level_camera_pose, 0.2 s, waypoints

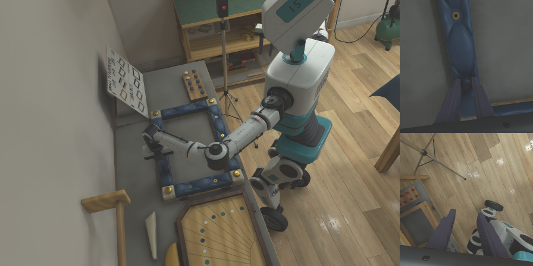R 274 1065 1460, -1 100 0, 92 1 -39, 44. L -290 1178 786, 0 100 0, 98 0 21, 22. Base. Camera 1242, -8 76 64, 99 10 0
R568766615499600500592501461044 L427795446500600500598500521022 B500500500

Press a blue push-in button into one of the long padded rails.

R569766615 L427800446500600500598500521000
